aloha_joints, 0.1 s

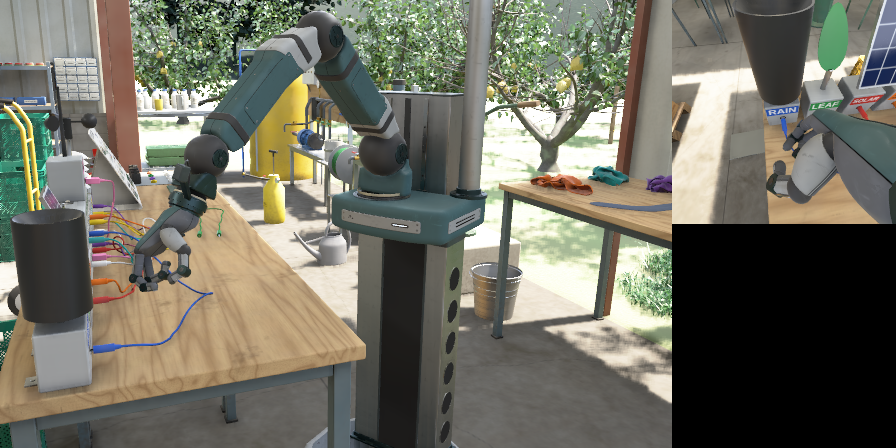R joints 5 36 95 18 75, 705 -17 134, 32 56 -77, 42 -81 -41, 10, tips 18 29 106, 18 65 108, 6 44 74. Torso joints 657. Base. Camera 1286 722 482, -79 -55 -25, -57 82 1
[0.084, 0.633, 1.666, 0.308, 1.308, 0.10, 0.018, 0.029, 0.106, 0.018, 0.065, 0.108, 0.006, 0.044, 0.074, 0.657, 0.000, 0.000, 0.000]

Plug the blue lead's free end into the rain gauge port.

[0.090, 0.653, 1.657, 0.303, 1.442, 0.10, 0.018, 0.029, 0.106, 0.018, 0.065, 0.108, 0.006, 0.044, 0.075, 0.657, 0.000, 0.000, 0.000]
